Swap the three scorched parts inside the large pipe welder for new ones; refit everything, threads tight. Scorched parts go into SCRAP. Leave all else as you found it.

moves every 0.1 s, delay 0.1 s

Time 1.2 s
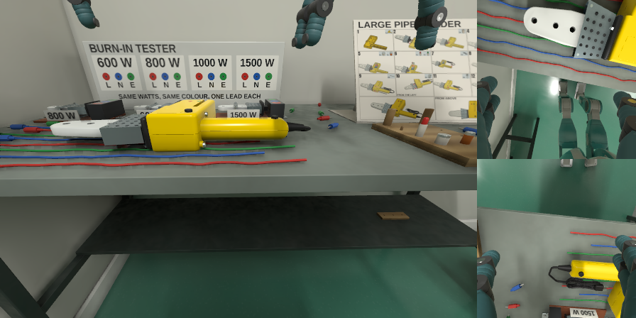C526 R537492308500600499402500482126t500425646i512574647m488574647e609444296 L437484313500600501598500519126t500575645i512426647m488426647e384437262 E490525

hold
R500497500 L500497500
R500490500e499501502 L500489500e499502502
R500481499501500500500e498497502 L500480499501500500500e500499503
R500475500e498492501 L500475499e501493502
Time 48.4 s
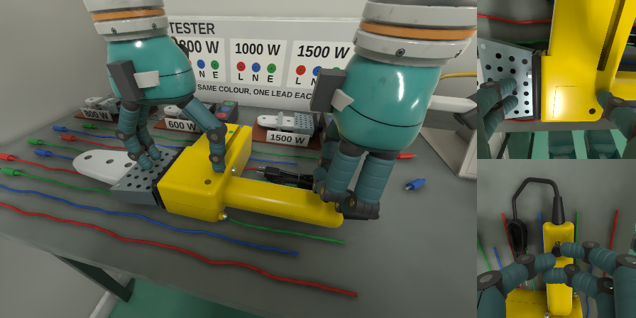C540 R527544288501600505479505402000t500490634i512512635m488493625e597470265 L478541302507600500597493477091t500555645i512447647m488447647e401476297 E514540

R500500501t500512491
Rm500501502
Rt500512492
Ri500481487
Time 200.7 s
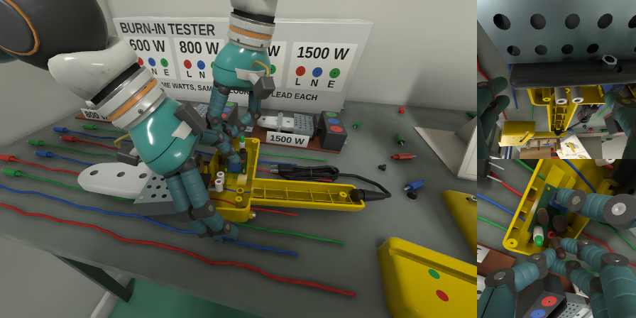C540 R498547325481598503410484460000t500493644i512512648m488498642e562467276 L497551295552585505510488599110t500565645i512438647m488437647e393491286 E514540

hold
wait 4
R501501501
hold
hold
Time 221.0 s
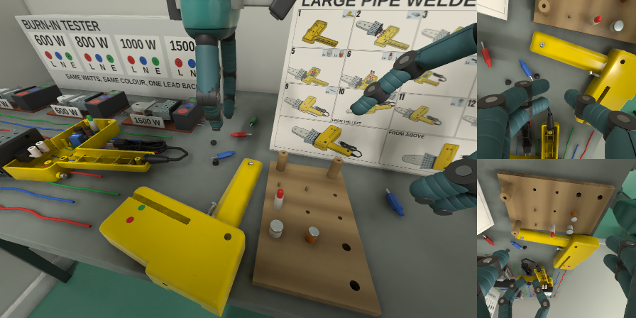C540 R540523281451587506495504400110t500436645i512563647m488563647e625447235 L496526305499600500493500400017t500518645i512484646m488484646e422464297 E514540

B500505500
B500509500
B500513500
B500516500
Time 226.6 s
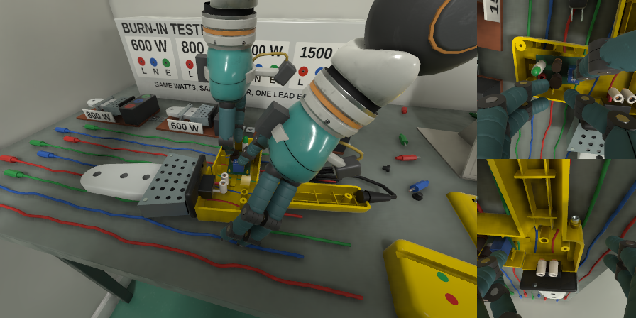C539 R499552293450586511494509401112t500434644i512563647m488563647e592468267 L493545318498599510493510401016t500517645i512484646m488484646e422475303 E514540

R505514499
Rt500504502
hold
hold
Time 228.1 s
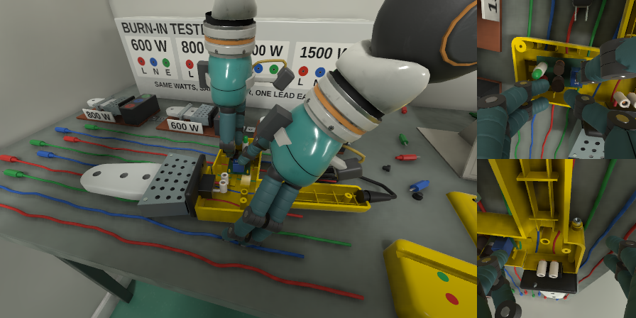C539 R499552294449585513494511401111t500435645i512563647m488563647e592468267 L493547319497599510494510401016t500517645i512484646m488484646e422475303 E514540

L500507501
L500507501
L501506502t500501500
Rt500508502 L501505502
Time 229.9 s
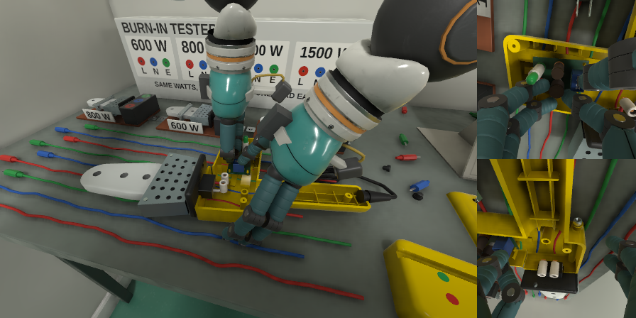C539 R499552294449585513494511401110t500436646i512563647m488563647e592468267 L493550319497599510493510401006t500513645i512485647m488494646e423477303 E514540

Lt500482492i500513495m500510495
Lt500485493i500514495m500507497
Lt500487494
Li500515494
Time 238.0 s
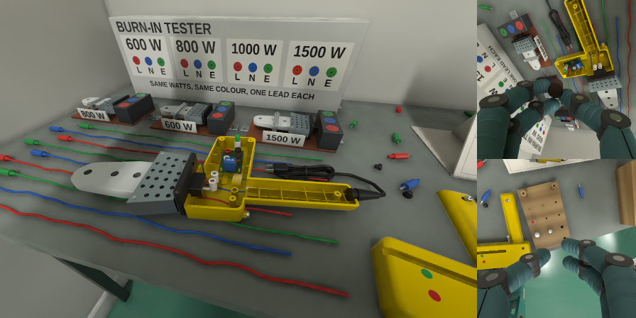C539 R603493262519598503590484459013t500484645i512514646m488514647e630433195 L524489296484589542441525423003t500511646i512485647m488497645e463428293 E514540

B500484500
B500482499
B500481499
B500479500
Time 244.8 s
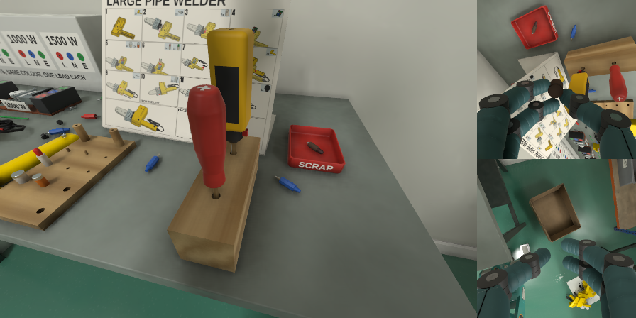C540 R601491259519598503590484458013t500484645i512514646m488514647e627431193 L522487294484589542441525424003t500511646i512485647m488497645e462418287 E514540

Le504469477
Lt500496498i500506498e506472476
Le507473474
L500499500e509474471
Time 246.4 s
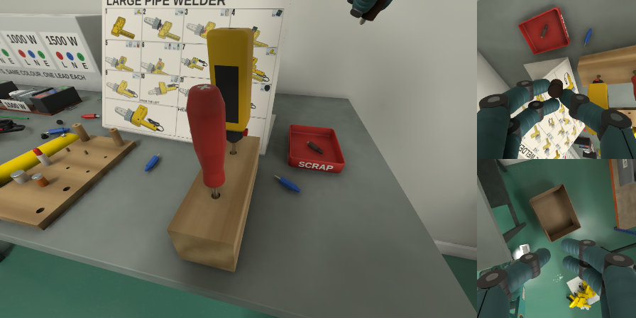C540 R601491259519598503590484458013t500484645i512514646m488514647e627431193 L530498307484590541441525423003t500511645i512485647m488497645e476413276 E514540

L511536523t500494497i500508497m500501499e517529508
L507537517t500493497i500509497m500502499e512528509
L503540513t500494498i500508497m500501500e510527509
L500540510t500497500i500507498m500499501e508525508
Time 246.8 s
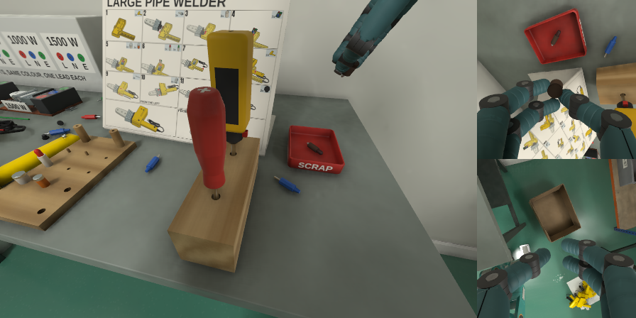C540 R602494261519598503590484459013t500484645i512514646m488514647e628434195 L535517319483589542442525422002t500511645i512485647m488498644e484429281 E514540

L499539508m500498501e507525507
L498538507t500497499e506525505
L498533507e505522504
L499525505
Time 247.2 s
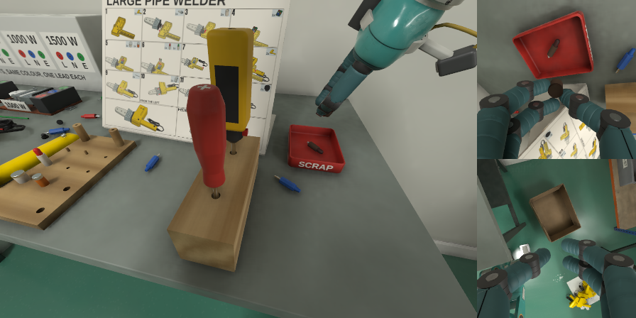C540 R601491259519598503590484458013t500484645i512514646m488514647e627431193 L534531321483589542442525423004t500511646i512485647m488496645e486437282 E514540

L499515502
hold
hold
hold
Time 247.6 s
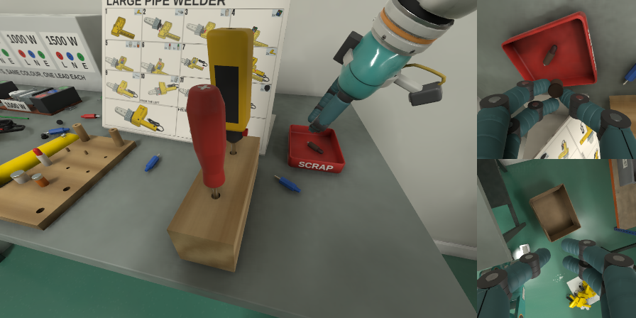C540 R601491259519598503590484458013t500484645i512514646m488514647e627431193 L534536322483589542442526423004t500511646i512485647m488496645e487439283 E514540

L500505509
L500510519
L500512522500500499500
L501511522500501499500
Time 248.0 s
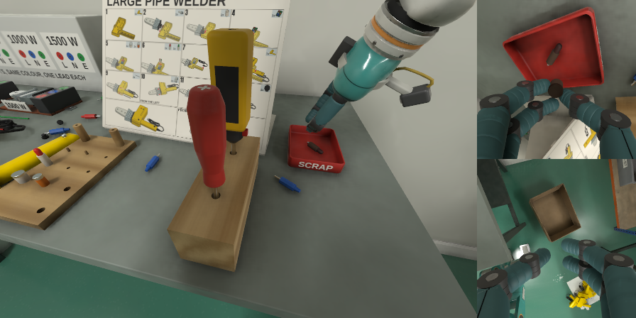C540 R601491260519598503590484458013t500484645i512514646m488514647e627431193 L534539327483589542442525423004t500512646i512485647m488496645e486445285 E514540

L501512520
L500513516
L500514510
L501513504
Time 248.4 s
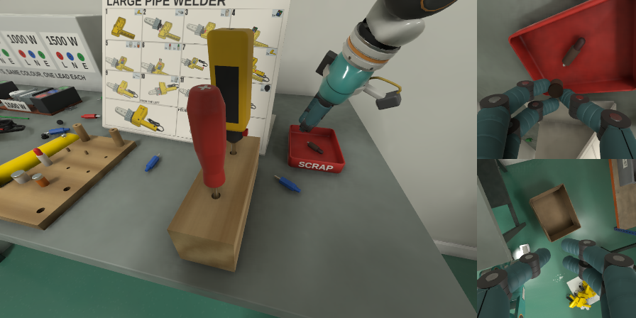C540 R601491259519598503590484458013t500484645i512514646m488514647e627431193 L534545335484589542441526423004t500512646i512485647m488496645e486453286 E514540

L501512501
L500510500
L500507499
L500505500
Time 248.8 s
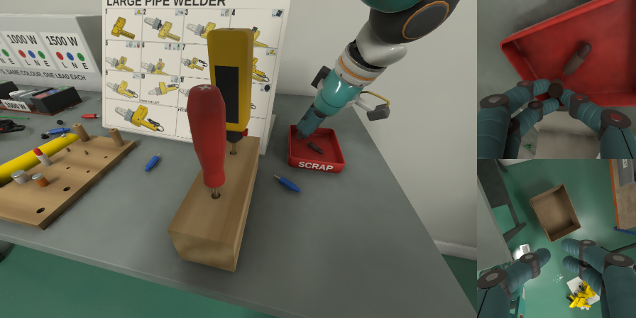C540 R601491259519598503590484458013t500484645i512514646m488514647e627431193 L534550336484589542441526423004t500512646i512485647m488496645e487457286 E514540

hold
hold
hold
hold
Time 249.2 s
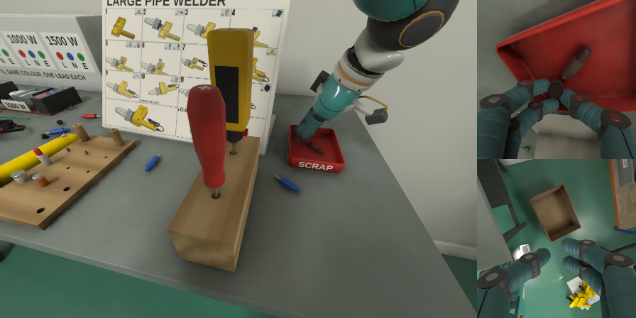C540 R601491259519598503590484458013t500484645i512514646m488514647e627431193 L534551336484589542441526423004t500511646i512485647m488496645e487458286 E514540

L500502500
L500503500
hold
Lt500495498i500507497m500501499
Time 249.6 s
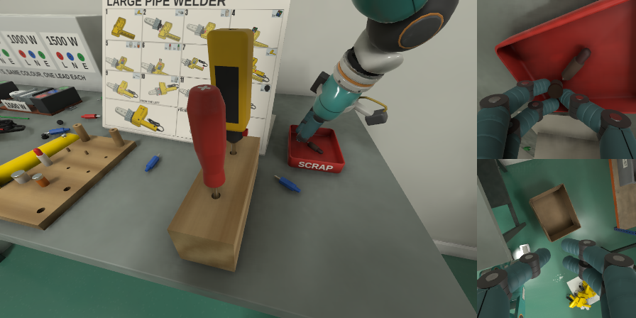C540 R601491259519598503590484458013t500484645i512514646m488514647e627431193 L534551336485589542441526423003t500511645i512485647m488496645e487458286 E514540

Lt500494498i500508497m500502499
Lt500493497i500509497m500502499
Lt500495498i500507498
Lt500499499i500503499m500499500
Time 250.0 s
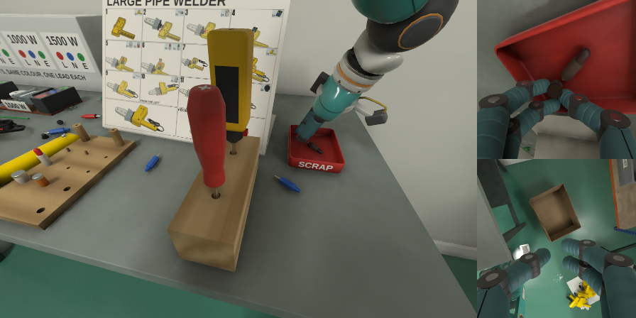C540 R601491259519598503590484458013t500484645i512514646m488514647e627431193 L534551336485589542441526423002t500510645i512485647m488498644e487458286 E514540

Lt500502500i500499500
Lt500503501i500498500m500496501
Lt500504501i500497500m500495501
Lt500505500i500496499m500494500
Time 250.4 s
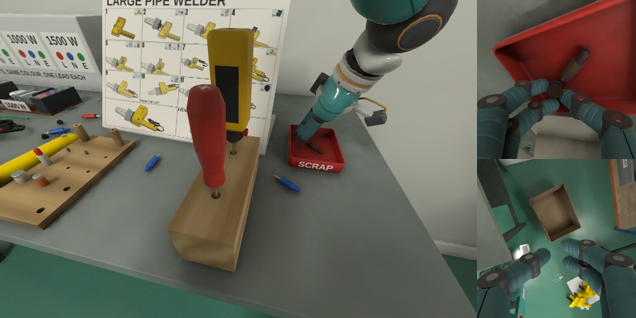C540 R601491259519598503590484458013t500484645i512514646m488514647e627431193 L534551336484589542441526423007t500513645i512483647m488495645e487458286 E514540

Lt500508500i500494500m500488501
Lt500506500i500498500m500489501
Lm500491501
Li500502500m500495501
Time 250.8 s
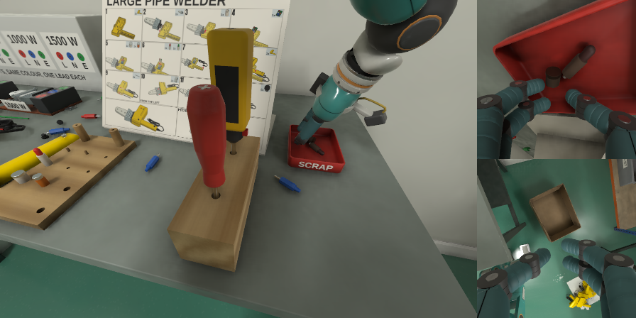C540 R601491259519598503590484458013t500484645i512514646m488514647e627431193 L534551336484589542441526423021t500520645i512479647m488484646e487458285 E514540

Lt500501500
hold
Lt500502500m500499500
hold
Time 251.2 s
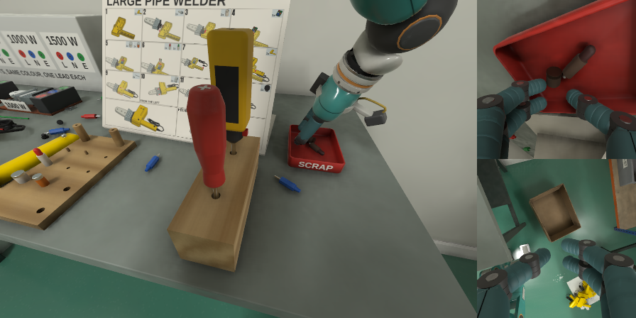C540 R601491259519598503590484458013t500484645i512514646m488514647e627431193 L534551336484589542441526423023t500520645i512481647m488481647e487458285 E514540

hold
L500489500
L500477500t500505500i500496500m500495500
L500471499499498499500t500513500i500487500m500487500
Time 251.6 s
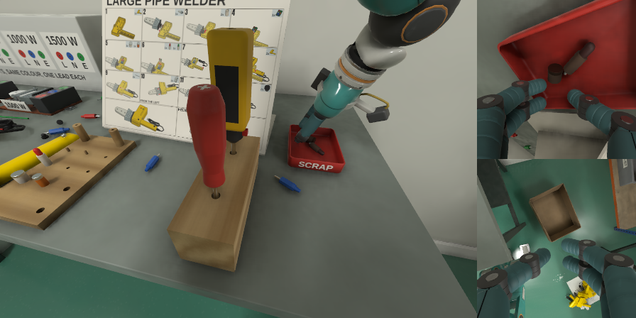C540 R601491259519598503590484458013t500484645i512514646m488514647e627431193 L534546336484589542441526423025t500522645i512480647m488480646e486454286 E514540

R498500501 L500471495498496498500t500520500i500479500m500479500
R487500506 L500468492496492495500t500525500i500474500m500474500
R474499512 L500464489494488493500t500527500i500472500m500472500e488470501
R465499516 L499463487494486492500t500525500i500474500m500474500
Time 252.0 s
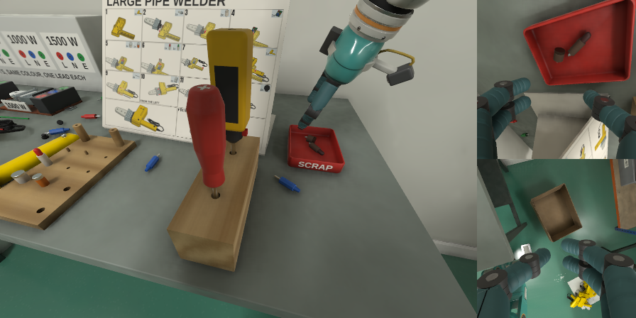C540 R594491263519598503589484458013t500484645i512514646m488514647e626429199 L534530332487593534455525414085t500552646i512450648m488450647e482442287 E514540

R461498518 L498463485494486492500i500483499
R465499515 L496464481493486492500
R474499512 L494463478492485493500
R486499506 L491462473492485494500
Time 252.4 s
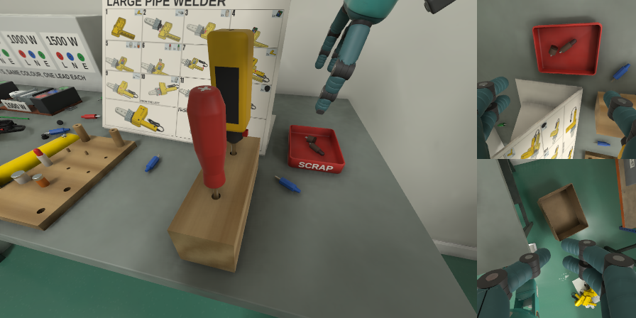C540 R581493271519598503590484459013t500484645i512514646m488514647e623427216 L533516323492597522479520404110t500564646i512438647m488437647e475432288 E514540

R496500502 L489463469492485494500e478467495
R500500500 L488463468492485495500
L488464468492485496500
L487464468492485496500
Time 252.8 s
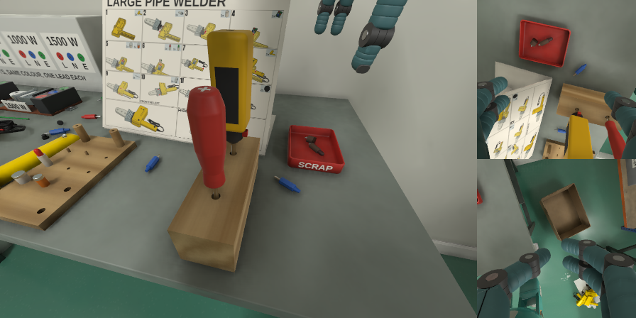C540 R581493271519598503590484459013t500484645i512514646m488514647e622427217 L529502310496599511499511401110t500564646i512437647m488437647e464418286 E514540

L488465470492486496500
L490472475493488497500
L493481482495490499500e489487493
L497490491497487500500e498491493
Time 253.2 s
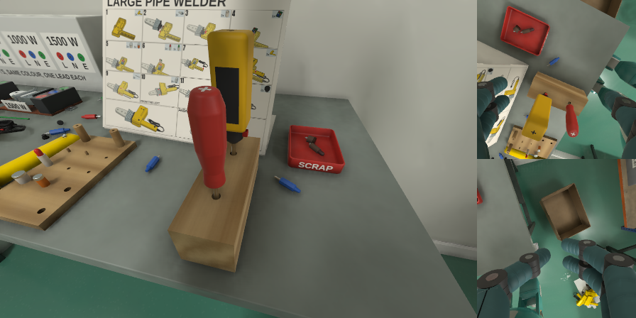C540 R581493271519598503590484459013t500484645i512514646m488514647e622427217 L524490299500600501518501402110t500564646i512437647m488437647e455410282 E514540

L500497498499481500500e503494494
L500500500500471500500
L499501501500463500500
L500499500500460500500e506490489
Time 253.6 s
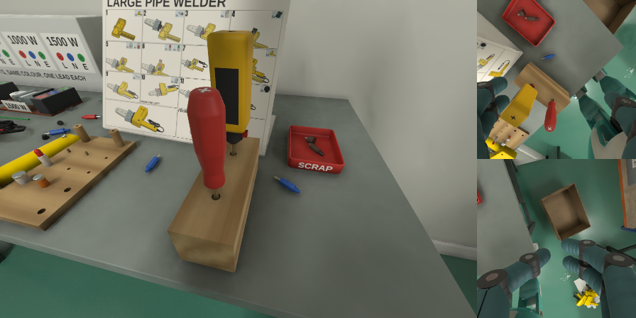C540 R581494271519598503590484459013t500484645i512514646m488514647e622427217 L524489298500600500557500418110t500564646i512437647m488437647e456407279 E514540

Re499497499 L500500500500459500500
L500500500500459500500
L501498500501461500500
L500502501500468501500e508494490
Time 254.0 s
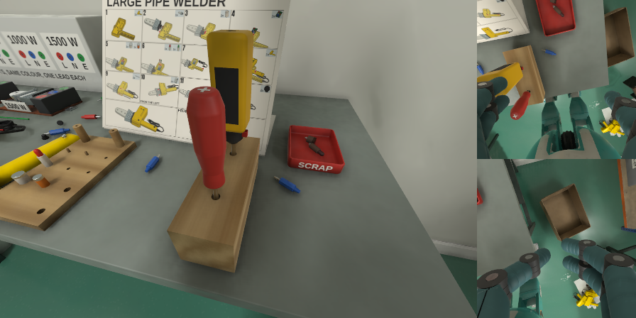C540 R580493271519598503590484459013t500484645i512514646m488514647e622426216 L524489298500600500596500472110t500564646i512437647m488437647e460402274 E514540

L500500501500477500500
L500500500500488500500
hold
hold
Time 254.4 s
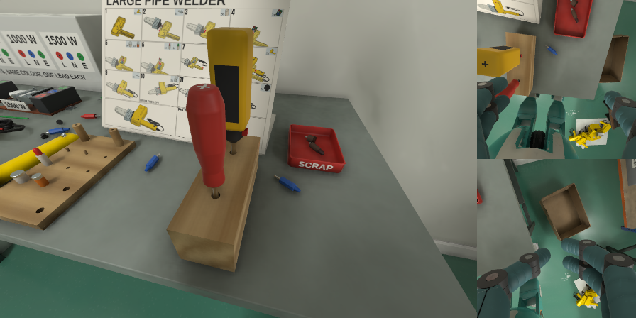C540 R580490269519598503589484458013t500484645i512514646m488514647e621424215 L523486297500600500599500487110t500564646i512437647m488437647e461398270 E514540

hold
hold
B500501500
B500503500
B500505500
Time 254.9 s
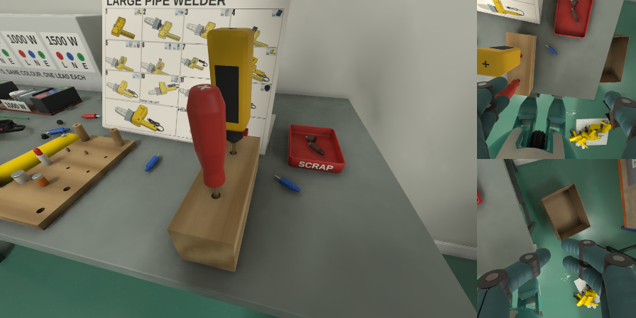C540 R579490269519598503589484458013t500484645i512514646m488514647e620424215 L523486297500600500599500487110t500564646i512437647m488437647e460398271 E514540

B500506500
B500508500
B500510500
B500512500
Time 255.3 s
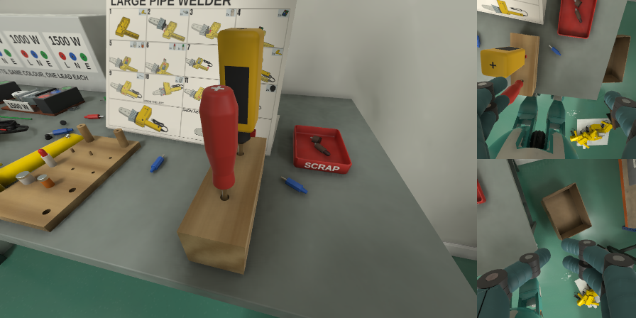C540 R580491272519598503590484459013t500484645i512514646m488514647e622424218 L523486299500600500599500487110t500564646i512437647m488437647e462398272 E514540

B500514500
B500516501
B500517501
B500518500
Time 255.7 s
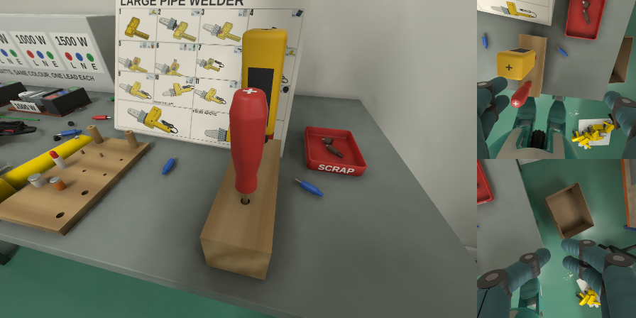C540 R579494273519598503590484458013t500484645i512514646m488514647e620427219 L522489301500600500599500487110t500564646i512437647m488437647e460401275 E514540

B499520500
B499522500
B500524500
B500525500
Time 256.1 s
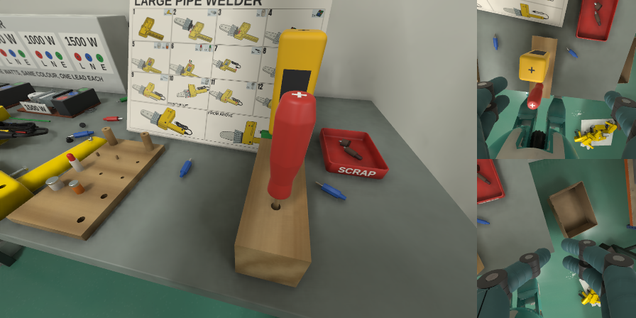C540 R578492271519598503589484458013t500484645i512514646m488514647e619425217 L521487299500600500599500487110t500564646i512437647m488437647e459399273 E514540

B500526501
B500528501
B500529500
B500530500
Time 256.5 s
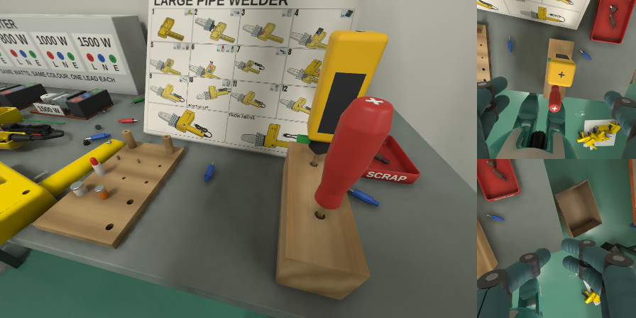C540 R580491272519598503590484459013t500484645i512514646m488514647e621425218 L523487299500600500599500487110t500564646i512437647m488437647e461399273 E514540

B499532501
B499533501
B500534500
B500535500
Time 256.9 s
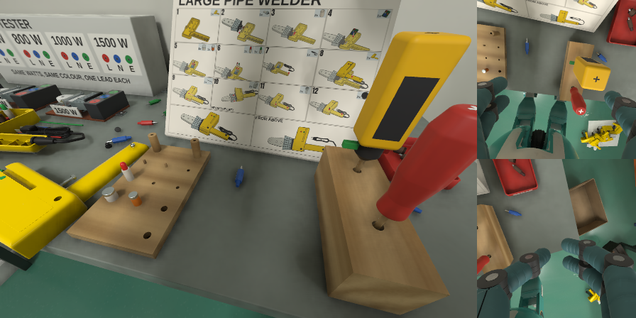C540 R577492272519598504590484459013t500484645i512514646m488514647e621426217 L521488299500600500599500487110t500564646i512437647m488437647e460400272 E514540

B500535501
B500536501
B500537500
B499538500
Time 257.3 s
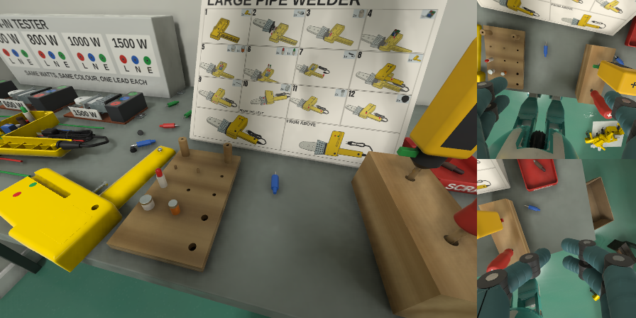C540 R574490272519598503589484458013t500484645i512514646m488514647e615423218 L517485300500600500599500487110t500564646i512437647m488437647e454397274 E514540

B499539501
B500539501
B500539500
B500539500
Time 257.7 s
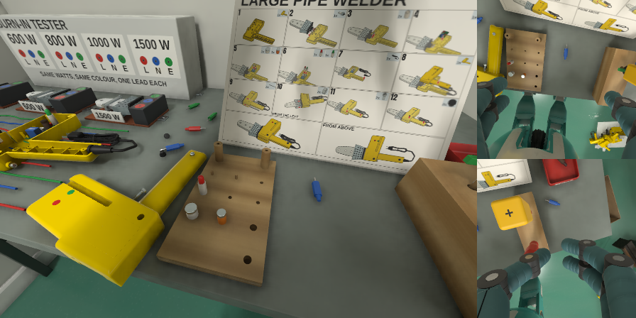C541 R575492274519598503590484459013t500484645i512514646m488514647e616425220 L518487301500600500599500487110t500564646i512437647m488437647e456399274 E514540

B499540501
B499540501
B500540501
B500540500
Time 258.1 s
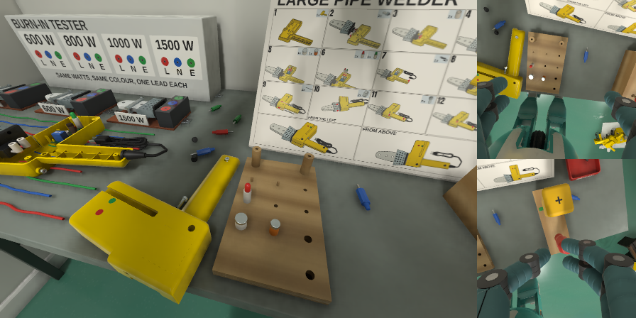C540 R575492272519598503589484458013t500484645i512514646m488514647e618426216 L518488299500600500599500486110t500564646i512437647m488437647e458400273 E514540

B500540500
B500540501
B499539501
B499539500
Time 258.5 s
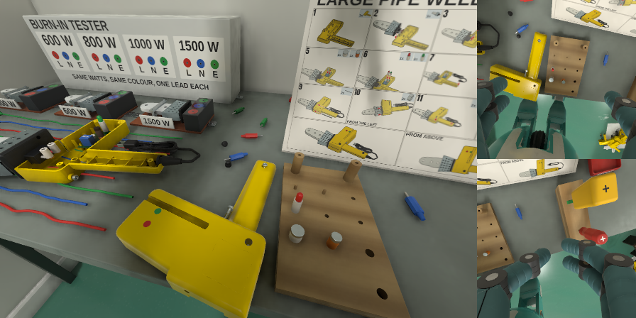C539 R576490273519598503590484459013t500484645i512514646m488514647e618424219 L519486300500600500599500487110t500564646i512437647m488437647e457398273 E514540

B500539500
B500538501
B500537501
B500537500
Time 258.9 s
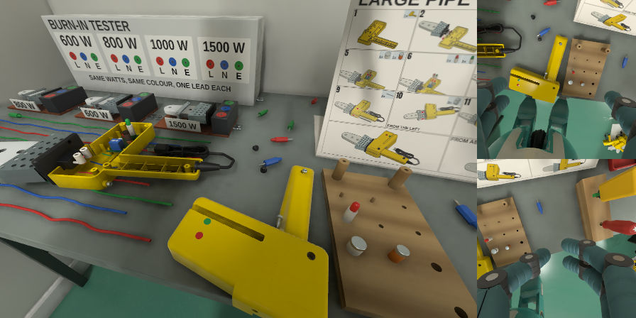C540 R574491274519598503590484459013t500484645i512514646m488514647e617424220 L517487302500600500599500487110t500564646i512437647m488437647e457399275 E514540

B499536500
B499535501
B500534501
B500533500
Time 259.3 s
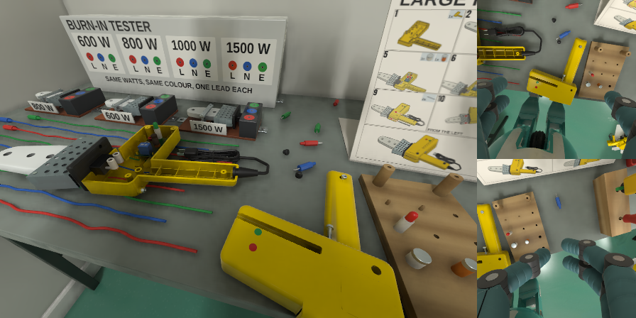C540 R577489272519598504590484459013t500484645i512514646m488514647e618423218 L520485299500600500599500487110t500564646i512437647m488437647e458397273 E514540

B500532500
B500531501
B500530501
B499528500
